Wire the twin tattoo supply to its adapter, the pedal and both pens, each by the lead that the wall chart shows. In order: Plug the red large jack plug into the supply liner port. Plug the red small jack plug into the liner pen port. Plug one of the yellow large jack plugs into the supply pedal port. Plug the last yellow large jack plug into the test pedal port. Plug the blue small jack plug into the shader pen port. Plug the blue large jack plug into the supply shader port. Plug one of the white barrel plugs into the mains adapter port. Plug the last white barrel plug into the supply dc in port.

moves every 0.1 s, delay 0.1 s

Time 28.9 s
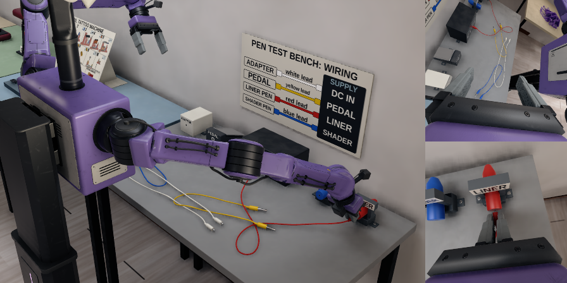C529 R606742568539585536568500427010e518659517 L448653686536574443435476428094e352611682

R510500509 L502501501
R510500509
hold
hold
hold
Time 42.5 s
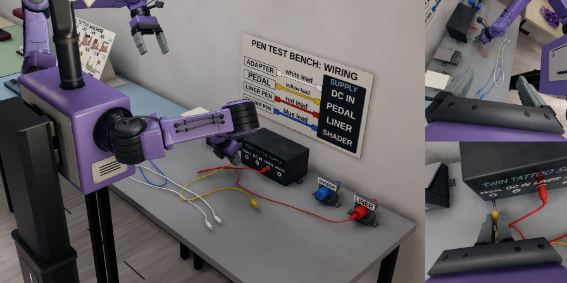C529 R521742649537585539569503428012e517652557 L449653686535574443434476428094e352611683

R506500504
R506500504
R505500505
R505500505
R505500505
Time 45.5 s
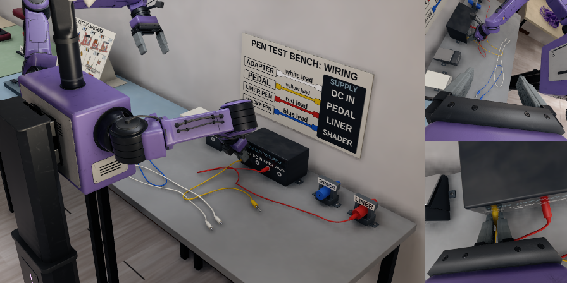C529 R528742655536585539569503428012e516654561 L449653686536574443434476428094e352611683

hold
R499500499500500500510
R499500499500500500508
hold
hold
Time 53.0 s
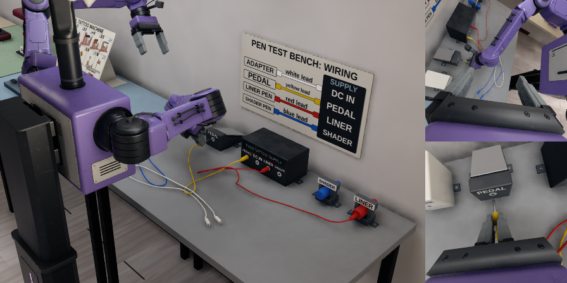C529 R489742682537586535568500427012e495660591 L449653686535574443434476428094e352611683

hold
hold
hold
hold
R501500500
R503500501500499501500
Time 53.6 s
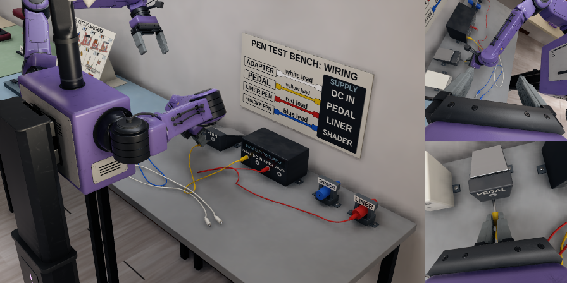C529 R490742682537586535568500427012e495660591 L449653686536574443434476428094e352611683

R505501502
R506501503
R506500504
R506500505
R505499505
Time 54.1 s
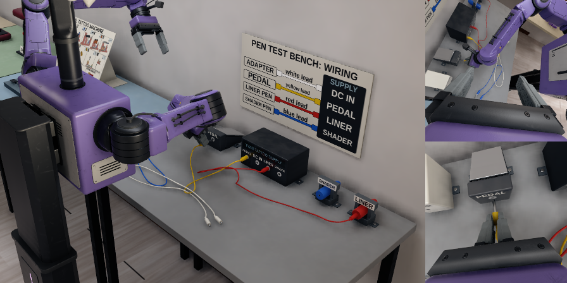C529 R492742683536586535569501427012e496660591 L449653686535574443434476428094e352611683

R505500505
R505500505
R507500505
R507500505
R507500505
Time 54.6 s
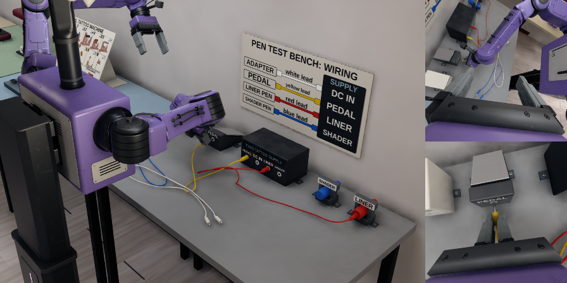C529 R493742685536586536569501428012e495661592 L449653686536574443434476428094e352611683

R507500505
R507500506
R508500507500500499500
R508500507
R508500506
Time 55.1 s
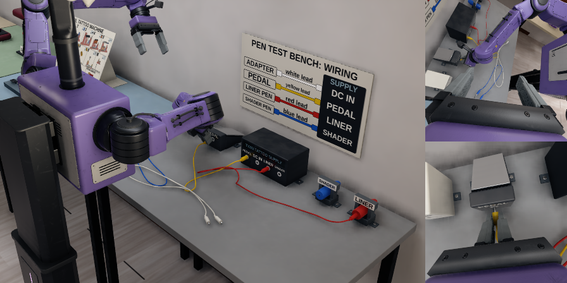C529 R495742687536587535569501427012e494662592 L449653686536574443434476428094e352611683

R509500507
R510500508
R511500509
R513500510
R512500510
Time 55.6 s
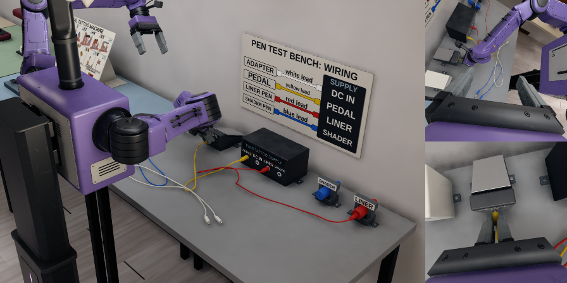C529 R496742688535587534569501428012e493663593 L448653685536574443434476428094e352611683

R511500508
hold
hold
hold
hold
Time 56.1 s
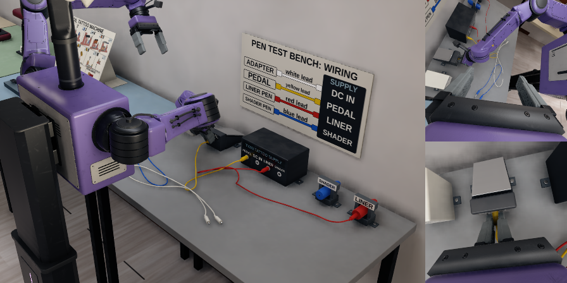C529 R497742689535587534569500427012e492664594 L448653685536574443434477428094e352611683

R504500502
R500500499
R499500498
hold
hold
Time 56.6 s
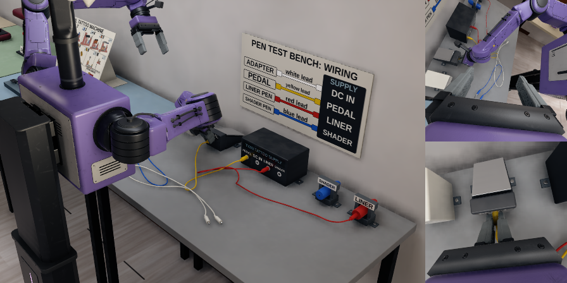C529 R497742689536586535569500427012e493663593 L449653686535574443434476428094e352611683

hold
R500499498
hold
R500499498500500500510
R500499498500500500508
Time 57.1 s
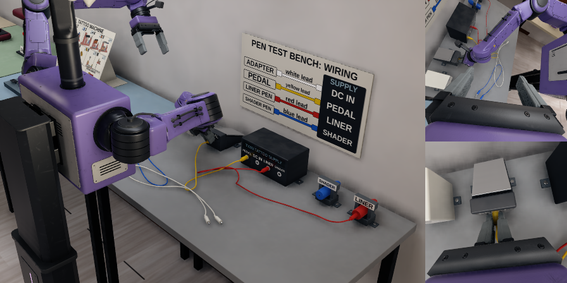C529 R497742688536586535569501428022e493663593 L449653686535574443434476428094e352611683

hold
hold
R499499500
R496494498
R490486495500499500500
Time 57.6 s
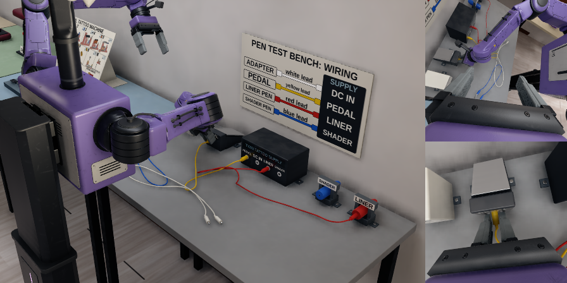C529 R497742688536586535569501428020e493663593 L449653686535574443434476428094e352611683

R476477491500492500500
R459471488500482500500e512471490
R440476489500472500500
R427484492500464500500
R419494495500459500500
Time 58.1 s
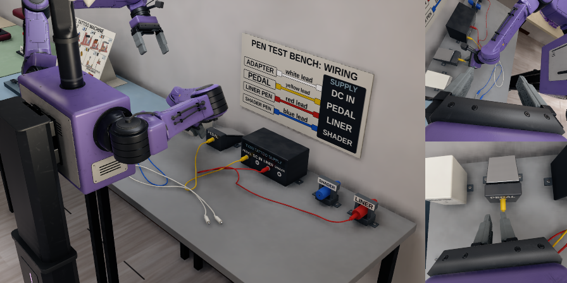C529 R482734685528586543583500444020e497654590 L449653686535574443434476428094e352611683

R418500497500457500500
R417502498500456500500
R417504498501456500500
R415504497501456501500
R414505497501457501500
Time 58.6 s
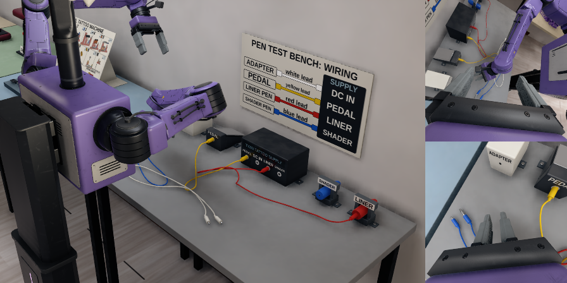C529 R452734684502586551600500496020e495655592 L449653686535574443434476428094e352611683

R420509499501461501500
R429514503501467501500
R449516506501477500500
R467516507
R484512505
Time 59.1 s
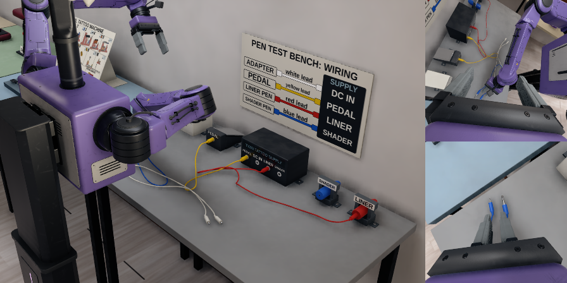C529 R428739685482586549594500535020e487660597 L449653686535574443434476428094e352611683

hold
R498503501
hold
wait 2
R499506504
R498512508
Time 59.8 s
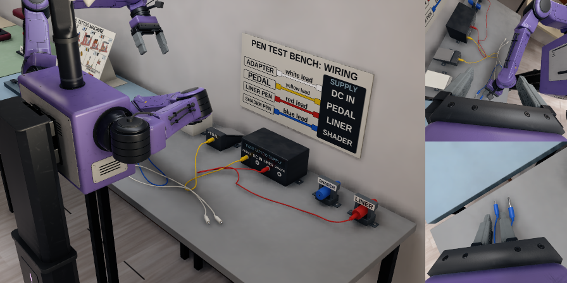C529 R426740685481585549593500537020e485662598 L449653686535574443434476428094e352611683

R496521513
R494526516
R494525515
R495520513500500500500
R497512508
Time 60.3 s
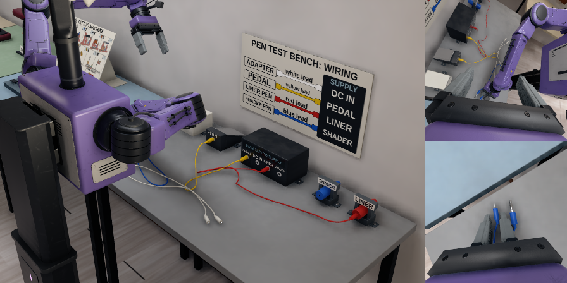C529 R424748690481586548593500536020e479669601 L449653686535574443434476428094e352611683

hold
hold
R500501500500500500480
hold
hold
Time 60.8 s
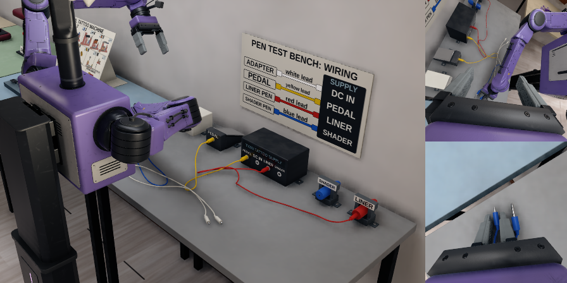C529 R424750692481585548593500536010e478670601 L449653686535574443434476428094e352611683

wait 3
R500492500
R501482499500501500500
R506464497500503500500
R514450491500506500500
R531452478500510500500
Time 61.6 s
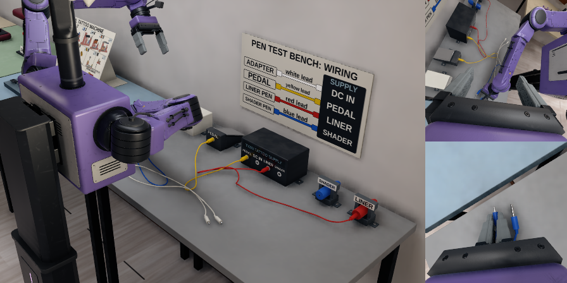C529 R424745691482585549594500535010e481665601 L449653686536574443434476428094e352611683

R548461466500512500500
R563477455500514500500
R571488449499514500500
R574496446499515500500
R575499445499516500500
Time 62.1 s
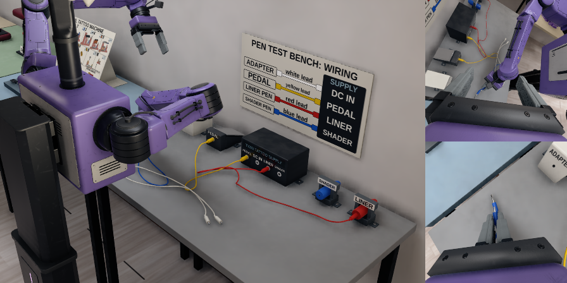C529 R443733679489585551598500520010e499654587 L449653686536574443434476428094e352611683

R575500445499517500500
R576501445499517500500
R576501445499518500500
R576501444499518500500
R576501444500519500500
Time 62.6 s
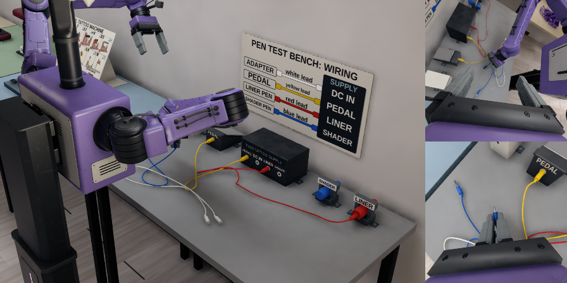C529 R471733659500585552600500500010e514650565 L449653686536574443434476428094e352611683

R576501444499519500500
R576501444499519500500
R576500444499519500500
R576501444499519500500
R576501444500519500500
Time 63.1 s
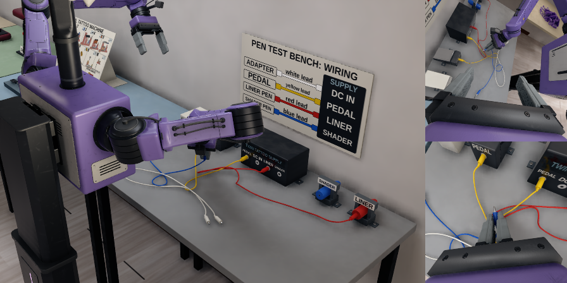C529 R499733639512585550597500476010e520648539 L449653686536574443434476428094e352611683

R576501444500518500500
R575501443500518500500
R575501443499518500500
R575501443499518500500
R575501444499518500500
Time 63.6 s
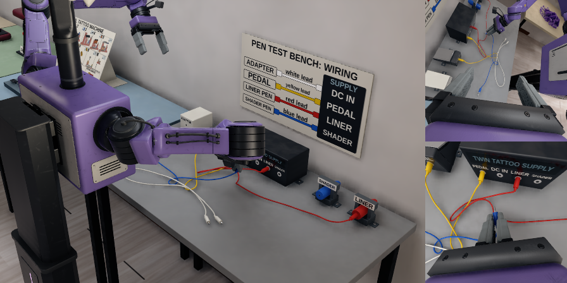C529 R526733619523586547589501455010e517650516 L449653686536574443434476428094e352611683

R575501444500517500500
R575500444500516500500
R575501444500516499500
R576504447500515499500
R575509454499514499500
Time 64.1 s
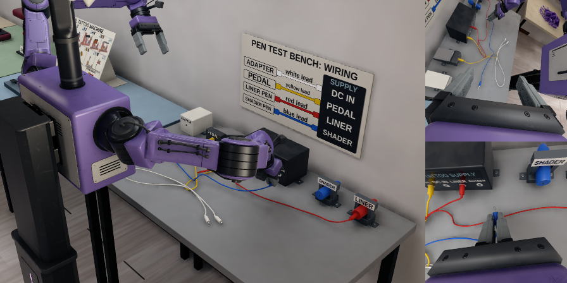C529 R551733601531586541579501439010e513652504 L449653686536574443434476428094e352611683

R569516470499512500500
R559523487499510500500
R544523501
R529520508500504499500
R516513508
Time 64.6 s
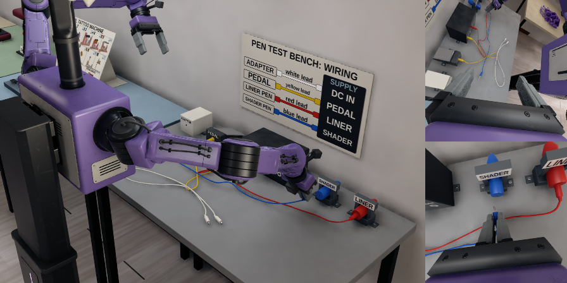C529 R577740590537586535569500427010e515653510 L449653686536574443435476428094e352611683

hold
hold
hold
hold
hold
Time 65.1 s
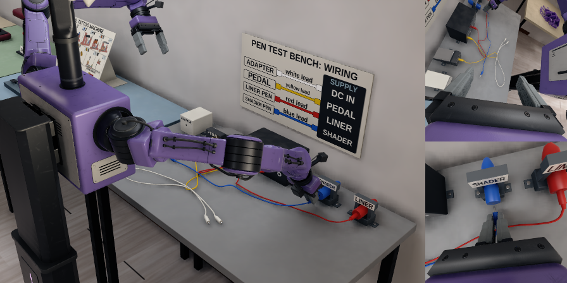C529 R580742591538586535568500427010e516654513 L449653686536574443434476428094e352611683

hold
hold
hold
hold
hold
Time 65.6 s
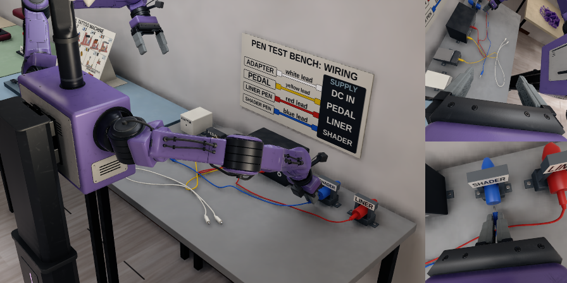C529 R580742591538586535568500427010e516654513 L449653686535574443434476428094e352611683

hold
R500499500
R501498501
R503498502
R505498504
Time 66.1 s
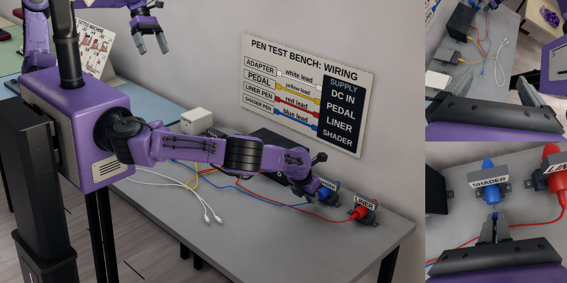C529 R580742592538586535568500427010e516654513 L449653686535574443434476428094e352611683

R506499505
R506500505
R506500505
R506500505
R506500506
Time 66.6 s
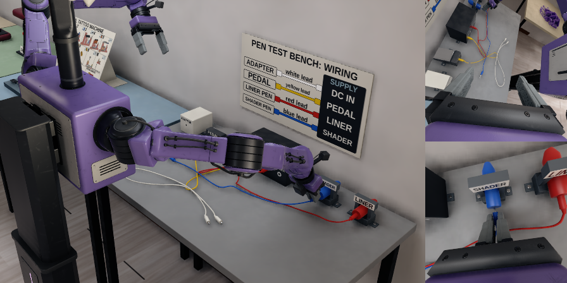C529 R582742593538586535568500427010e517654516 L449653686536574443434476428094e352611683

R507500507
R508500508
R508500507
R509500508
R510500509
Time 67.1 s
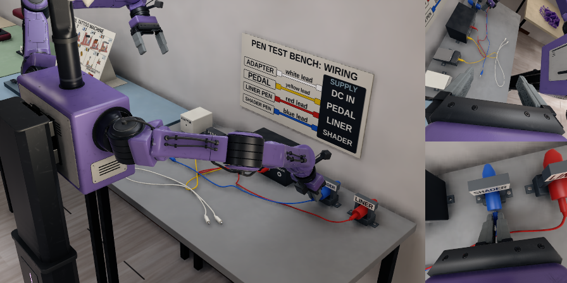C529 R583742594537586534568500426010e518654518 L448653685536574443434476428094e352611683

hold
hold
hold
hold
hold
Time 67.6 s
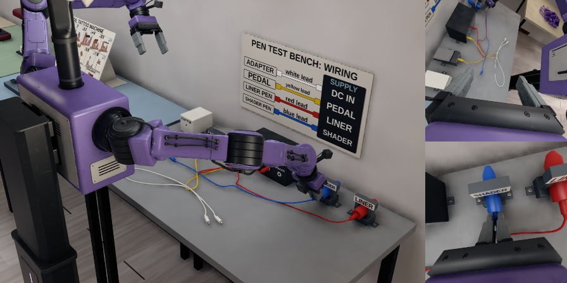C529 R583742595537587534568500426010e518654519 L448653685536574443434477428094e352611683

R503500502
R500500499
R499500499
hold
hold
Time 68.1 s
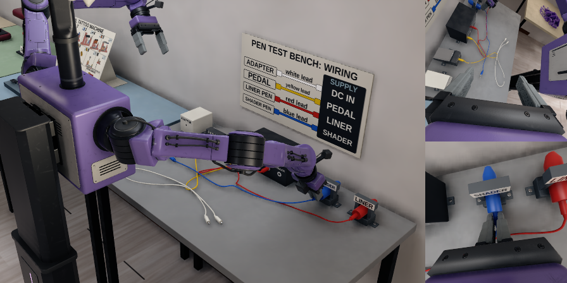C529 R583742595538586535568500426010e518654518 L449653686536574443435476428094e352611683

hold
R499500499 L500500500
hold
hold
R499500499500500500511
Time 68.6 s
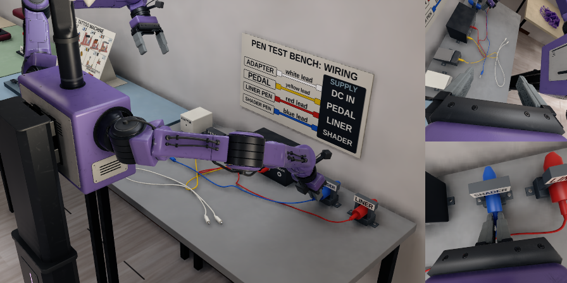C529 R583742595538586535568500427010e518654517 L449653686535574443435476428094e352611683

hold
hold
R500499501
R500499501
R496492499
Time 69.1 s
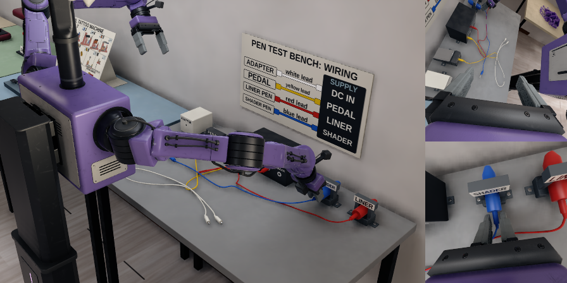C529 R583742594538586535568500426021e518654517 L449653686535574443434476428094e352611683

R489485497500499500500
R473475500500494500500
R455471508500488500500
R438476523500482500500
R427486537500478500500
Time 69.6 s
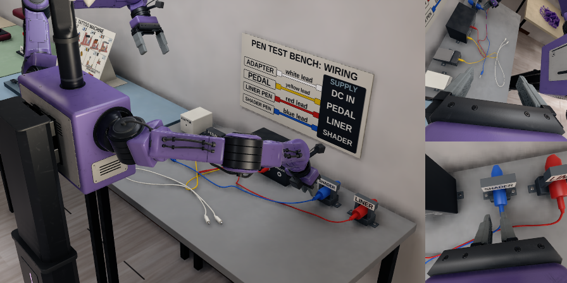C529 R573734596535585538574500433021e515651510 L449653686535574443434476428094e352611683

R421495546500474501500e501497504
R418500551500472501500e504497512
R417501553500470501500e507498521 L500500501
R416501553500469501500
R416502552500468501500
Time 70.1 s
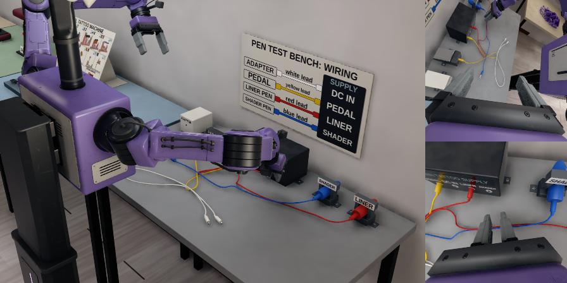C529 R544733614520586547592500461021e516649514 L449653686535574443434476428094e352611683

R415502552500467500500
R415503552500466500500
R416502552500466500500
R416502551500467501500
R416502550500467501500
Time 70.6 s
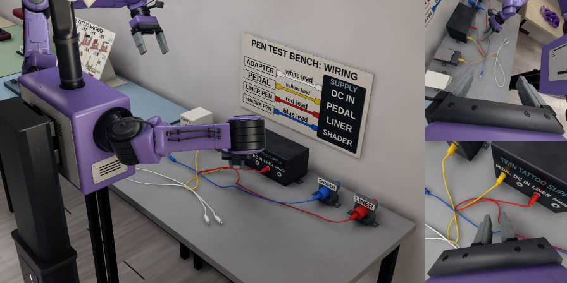C529 R514734633499586551600499502021e519647531 L449653686535574443434476428094e352611683

R416502550500468501500
R415502550500469501500
R416502551500471501500
R418503550500473500500
R424507547501476500500
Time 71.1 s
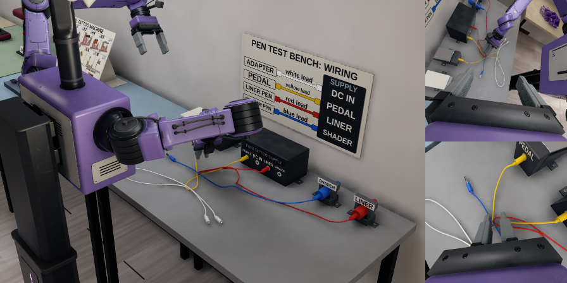C529 R483735651480587546592500540021e517648555 L449653686535574443434476428094e352611683

R434512542501479500500
R451515533501486501500
R468516523
R483512513
R493507507
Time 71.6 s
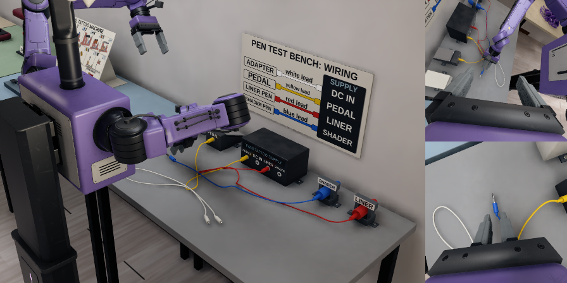C529 R465740663471586542583500556021e511654571 L449653686536574443434476428094e352611683

hold
hold
hold
R498506503500499500500
R497512506
R494521509
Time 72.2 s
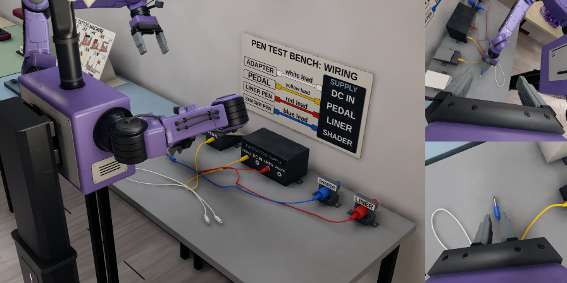C529 R464742664471586542582500557021e510656573 L449653686536574443434476428094e352611683

R493526512500499500500
R492525511
R494520510
R496512506
hold
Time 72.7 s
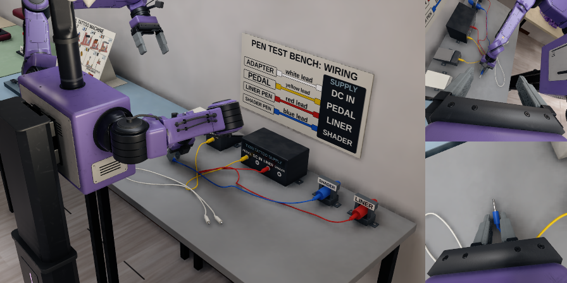C529 R461750668470586541582501557021e507662578 L449653686536574443434476428094e352611683

hold
R500501500500500499479
hold
hold
R500500500500500500500
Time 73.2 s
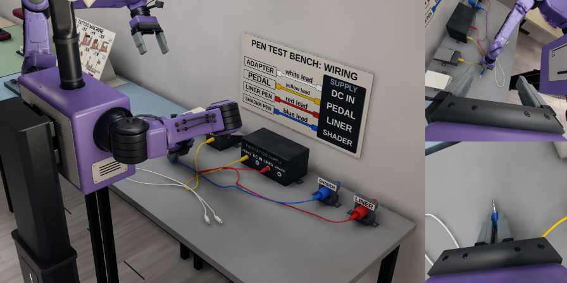C529 R461750668471586541582500558012e507662578 L449653686536574443434476428094e352611683

hold
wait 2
R500491500500501500500
R502480499500503500500
R509462496500509500500
R519449489500516500500
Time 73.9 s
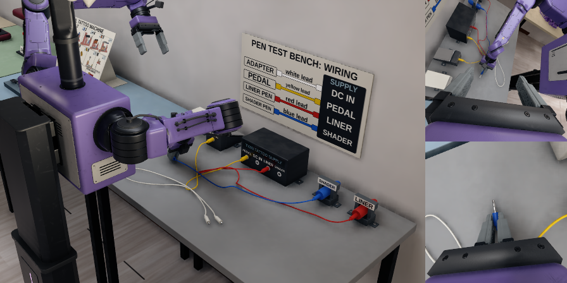C529 R462746668472586542583500555012e508659577 L449653686535574443434476428094e352611683

R537452476500524500500
R554464463500530500500
R569480453500535500500
R577491447500538500500
R580497445499540500500
